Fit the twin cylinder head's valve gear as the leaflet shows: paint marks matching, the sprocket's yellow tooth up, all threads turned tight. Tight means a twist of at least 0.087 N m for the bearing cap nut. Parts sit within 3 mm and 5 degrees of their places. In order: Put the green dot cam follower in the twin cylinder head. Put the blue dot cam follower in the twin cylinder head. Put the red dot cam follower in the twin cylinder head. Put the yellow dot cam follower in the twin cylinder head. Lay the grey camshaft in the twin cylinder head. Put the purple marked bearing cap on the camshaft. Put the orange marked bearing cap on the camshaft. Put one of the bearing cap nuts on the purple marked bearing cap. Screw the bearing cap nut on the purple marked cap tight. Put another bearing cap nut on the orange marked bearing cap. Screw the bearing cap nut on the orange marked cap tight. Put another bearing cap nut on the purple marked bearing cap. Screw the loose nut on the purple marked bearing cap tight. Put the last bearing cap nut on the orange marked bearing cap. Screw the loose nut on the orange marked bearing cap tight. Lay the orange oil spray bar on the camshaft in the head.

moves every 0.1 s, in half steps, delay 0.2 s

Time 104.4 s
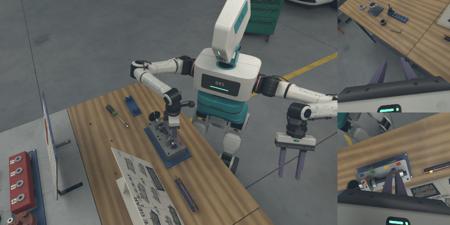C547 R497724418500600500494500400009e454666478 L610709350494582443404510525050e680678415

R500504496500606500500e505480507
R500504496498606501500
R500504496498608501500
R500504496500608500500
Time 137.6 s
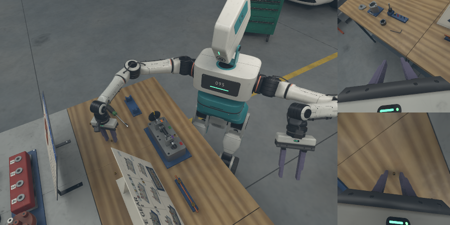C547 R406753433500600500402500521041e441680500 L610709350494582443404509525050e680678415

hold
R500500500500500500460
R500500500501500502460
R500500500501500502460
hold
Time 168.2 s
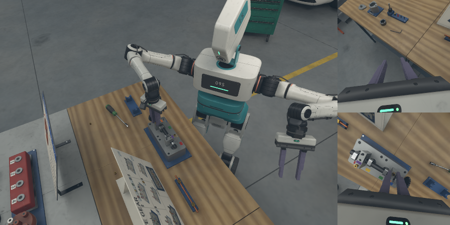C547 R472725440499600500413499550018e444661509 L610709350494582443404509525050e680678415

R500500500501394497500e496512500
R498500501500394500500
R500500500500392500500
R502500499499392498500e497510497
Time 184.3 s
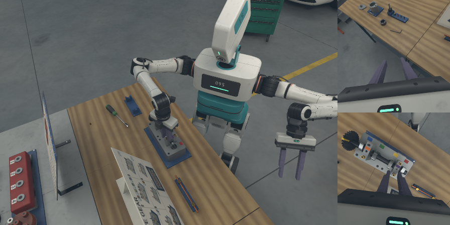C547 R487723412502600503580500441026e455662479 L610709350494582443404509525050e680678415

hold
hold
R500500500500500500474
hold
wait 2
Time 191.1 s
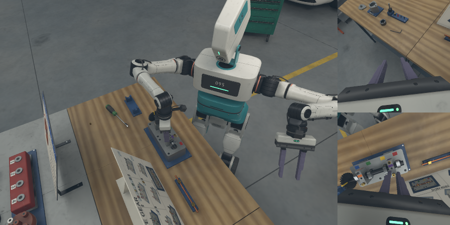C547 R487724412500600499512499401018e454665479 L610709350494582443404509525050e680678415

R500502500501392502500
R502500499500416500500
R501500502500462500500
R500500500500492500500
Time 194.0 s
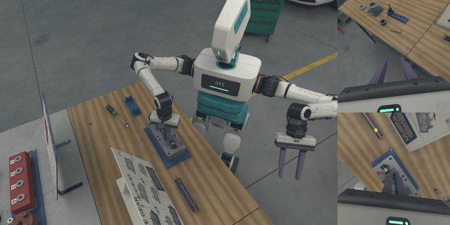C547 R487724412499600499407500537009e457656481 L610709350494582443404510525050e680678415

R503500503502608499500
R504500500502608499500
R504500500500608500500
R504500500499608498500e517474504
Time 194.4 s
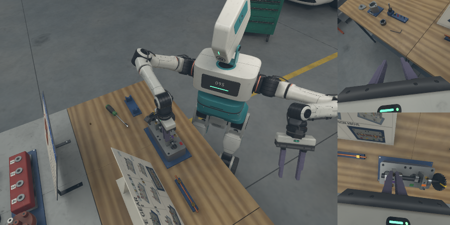C547 R486724412499600499465500594009e459651482 L610709350494582443404510525050e680678415

R504500500499608498500
R504500500500606500500
R504500500500582500500
R504500499499538498500
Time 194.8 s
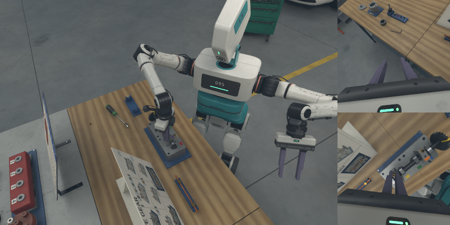C547 R486724412499600499546501589009e463646483 L610709350494582443404510525050e680678415

hold
hold
R504500499500500500510
R504500499500500500509
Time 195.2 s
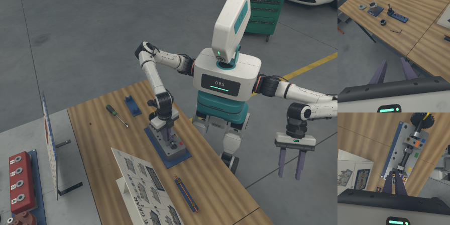C547 R486724412499600500576501566009e465644483 L610709350494582443404510525050e680678415

hold
hold
hold
hold
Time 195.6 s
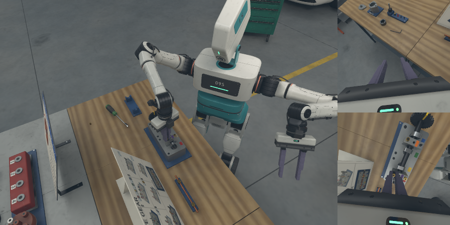C547 R486724412499600500576501565009e465644483 L610709350494582443404510525050e680678415

R500500500499492498500
R500500500500454500500
R498500501500412500500
R500500500500394500500
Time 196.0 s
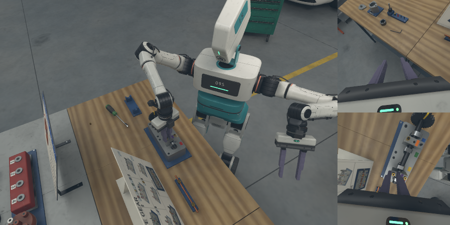C547 R487724412500600499574501567018e465644483 L610709350494582443404509525050e680678415

R500500500500392500500
R500502500500392500500e488518496
R500500500500392500500
R500500500501392502500
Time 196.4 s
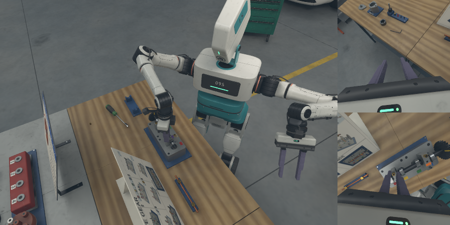C547 R487724412500600500508500600018e461649482 L610709350494582443404509525050e680678415

R500500500500392500500
R500500500500392500500
R500500500500392500500
R500502500500392500500e493514498
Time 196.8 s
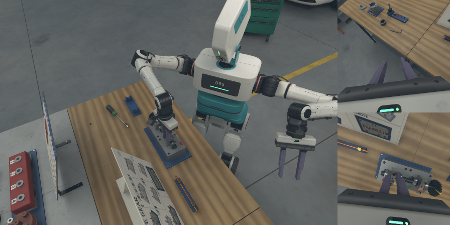C547 R487724412500600500432500573018e458654481 L610709350494582443404509525050e680678416

R498500501500392500500
R500500500500392500500
R500500500500392500500
R500500500500392500500
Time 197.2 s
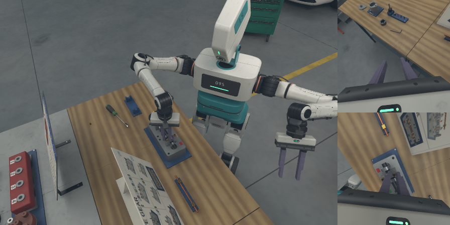C547 R487724412499600500400499498018e456658481 L610709350494582443404509525050e680678415

R500500500500392500500e497512497
R500500500500392500500
R500500500500392500500
R500502500500394500500
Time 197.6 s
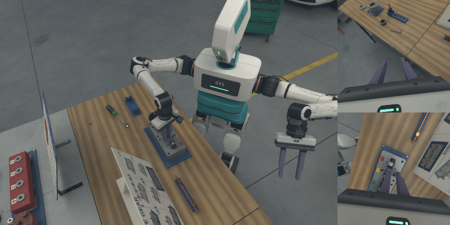C547 R487724412499600500435499424018e455662480 L610709350494582443404509525050e680678415

R500500500500394500500e499510496
R500500500500392500500
R500500500500392500500
R500500500501392502500
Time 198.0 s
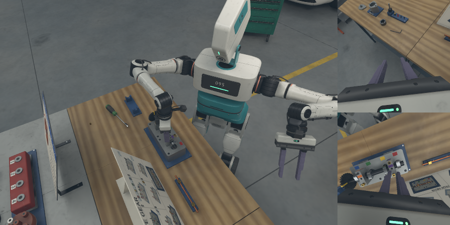C547 R487724412500600499512499401018e454665479 L610709350494582443404510525050e680678415

R500500500501400502500e500510494
R500500500500438500500
R500502500500478500500
R500500500
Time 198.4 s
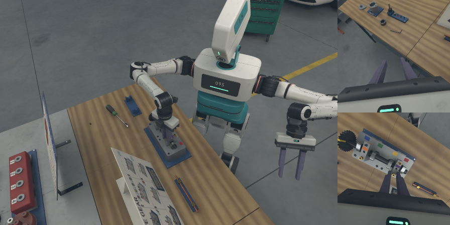C547 R487724412499600500580500440018e453668479 L610709350494582443404509525050e680678415

R502500499500502500482
hold
R500500500500500500500
hold
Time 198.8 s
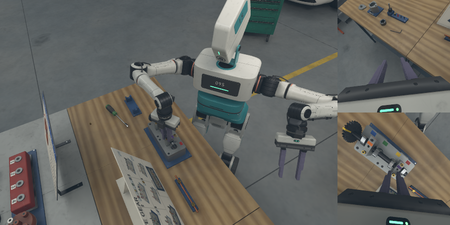C547 R487724412500600499586500448018e453668478 L610709350494582443404510525050e680678415

hold
hold
R502500499500508500500
R502500499500546500500
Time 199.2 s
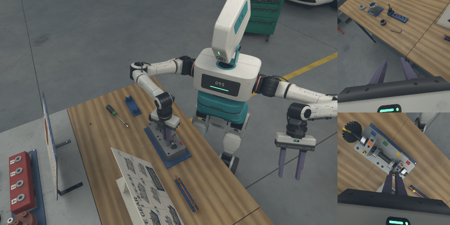C547 R487724412499600500586500448009e453668478 L610709350494582443404510525050e680678415

R502500499499588498500e503486503
R502500499499604498500
R500500500500606500500
R500500500500608500500
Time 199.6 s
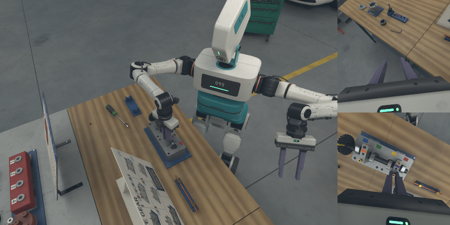C547 R487724412500600500562500422009e453667479 L610709350494582443404510525050e680678415

R500500500500608500500e504482505
R500500500500608500500
R500500500500608500500
R501500502500608500500
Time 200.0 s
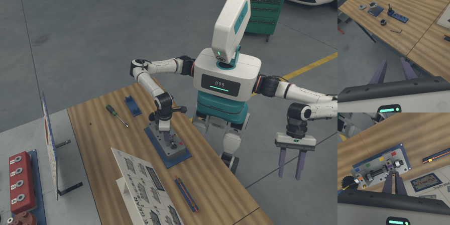C547 R487725412499600500484500401009e454664479 L610709350494582443404510525050e680678415

R501500502500608500500e505482507
R501500502500608500500
R501500502500608500500
R501500502500608500500
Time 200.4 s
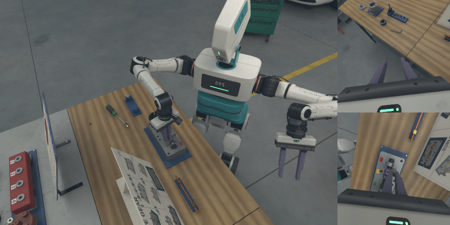C547 R487725412499600500416499446009e455660480 L610709350494582443404510525050e680678415

R503500501500608500500e508478505
R503500501500608500500
R503500503500608500500
R503500503499608498500
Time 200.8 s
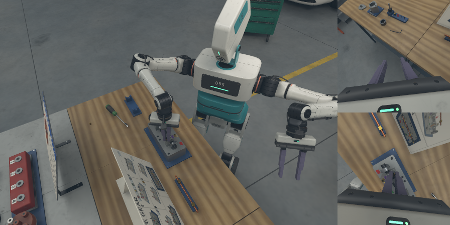C547 R487725412499600500404499526009e457657481 L610709350494582443404510525050e680678415

R503500503499608498500e511478507
R504500500500608500500
R504500500502608499500
R504500500499606498500
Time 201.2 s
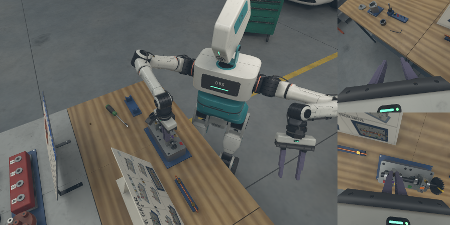C547 R486725412499600499455500589009e459652482 L610709350494582443404510525050e680678415

R504500500499606498500
R504500500499608498500e520472503
R504500500500600500500
R504500499500562500500
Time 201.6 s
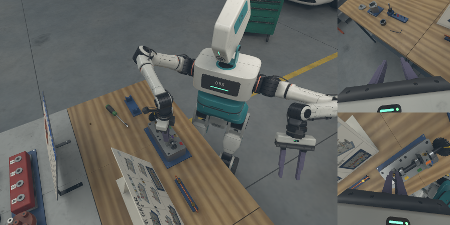C547 R486725412499600500536501593009e462648483 L610709350494582443404510525050e680678415

hold
hold
hold
R504500499499500498510
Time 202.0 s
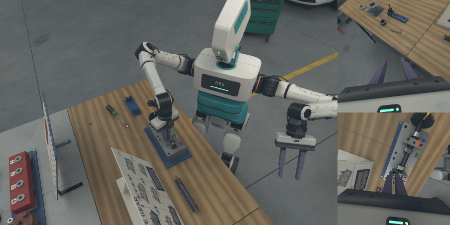C547 R486725412499600500576501565009e465644483 L610709350494582443404510525050e680678415

R504500499499500498509
hold
hold
R500500500500474500500
R500500500500430500500
